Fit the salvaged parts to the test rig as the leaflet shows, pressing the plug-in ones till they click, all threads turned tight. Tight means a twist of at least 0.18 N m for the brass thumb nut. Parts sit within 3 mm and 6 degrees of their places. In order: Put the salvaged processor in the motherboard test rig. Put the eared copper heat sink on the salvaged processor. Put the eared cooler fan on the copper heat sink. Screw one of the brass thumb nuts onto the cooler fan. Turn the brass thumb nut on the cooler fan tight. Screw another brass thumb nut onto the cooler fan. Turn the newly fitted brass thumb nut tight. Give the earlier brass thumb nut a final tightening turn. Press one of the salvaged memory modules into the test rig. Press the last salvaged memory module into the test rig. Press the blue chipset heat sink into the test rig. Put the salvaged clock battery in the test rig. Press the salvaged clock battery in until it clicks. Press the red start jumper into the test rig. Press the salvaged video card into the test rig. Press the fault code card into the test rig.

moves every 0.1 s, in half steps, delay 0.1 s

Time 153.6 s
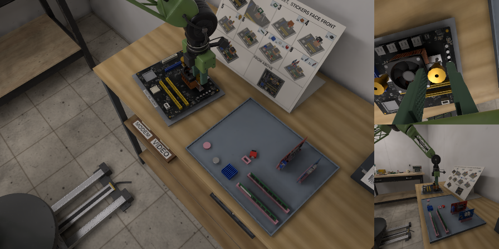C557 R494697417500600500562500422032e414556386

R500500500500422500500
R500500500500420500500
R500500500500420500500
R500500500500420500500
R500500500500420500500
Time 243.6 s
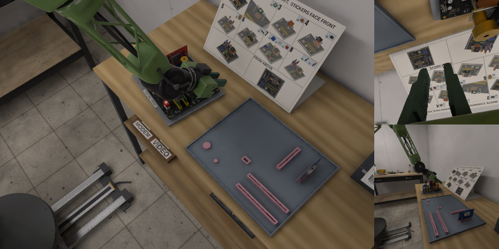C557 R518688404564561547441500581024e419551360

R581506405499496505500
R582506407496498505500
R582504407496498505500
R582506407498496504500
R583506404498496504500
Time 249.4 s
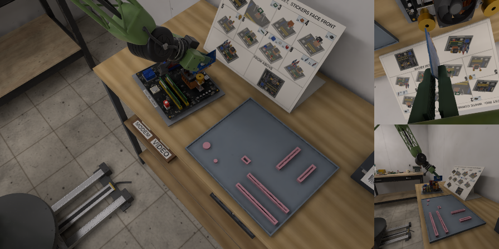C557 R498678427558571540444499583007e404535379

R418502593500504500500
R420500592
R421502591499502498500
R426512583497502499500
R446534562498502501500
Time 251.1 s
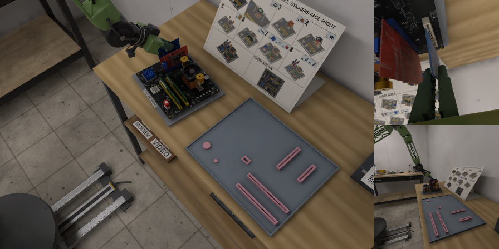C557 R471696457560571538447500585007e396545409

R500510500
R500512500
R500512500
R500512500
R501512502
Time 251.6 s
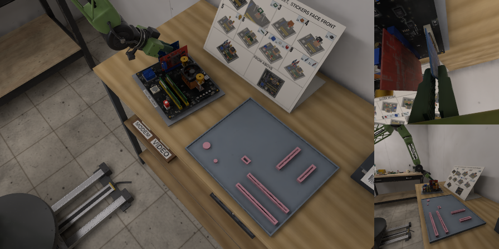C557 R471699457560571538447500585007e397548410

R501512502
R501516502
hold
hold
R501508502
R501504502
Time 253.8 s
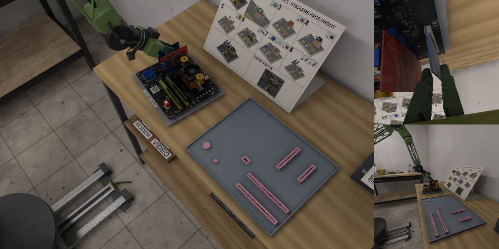C557 R471696457560571537447501585014e395544409

R488406491500500500500
R468400482
R456410473
R459428473
R468448482
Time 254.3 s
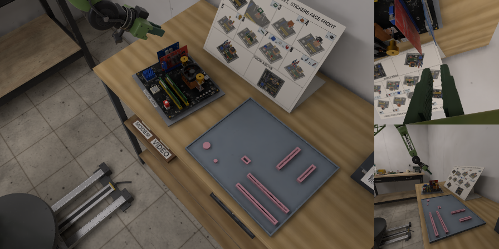C557 R463672452560570538447500585014e382522401

R483474491
hold
hold
hold
hold
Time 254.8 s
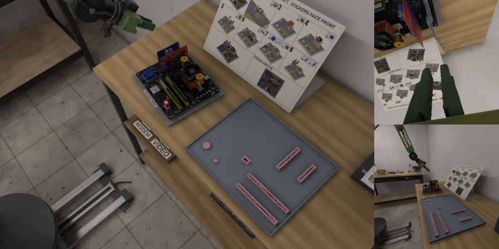C557 R460667451560570538447500585014e380518399

hold
hold
hold
hold
hold
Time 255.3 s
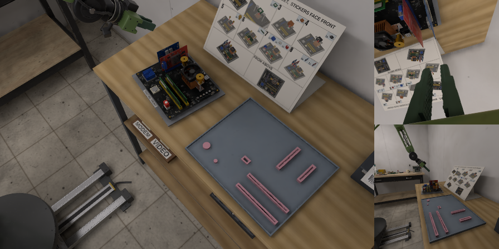C557 R460667451560570538447500585014e380518399

hold
hold
hold
hold
hold
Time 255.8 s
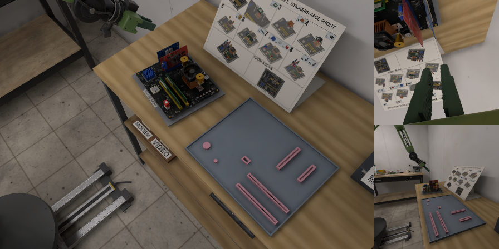C557 R460667451560570538447500585014e380518399

done
